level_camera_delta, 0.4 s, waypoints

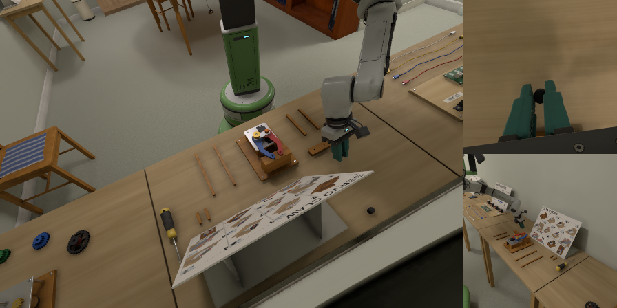R 268 603 384, 19 93 -31, -85 0 -52, 15. Base. Camera 648, -13 81 57, 99 15 0

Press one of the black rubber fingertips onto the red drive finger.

R375433504501534500485 B500500500
